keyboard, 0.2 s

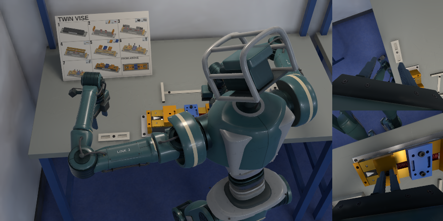R 189 1319 1162, 1 100 0, -100 1 -2, 12. L -260 1233 1034, 0 100 1, 42 -1 91, 61. Base. Camera 1409, 0 75 66, 100 1 0

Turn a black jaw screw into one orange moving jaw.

R> s1 e26 x6
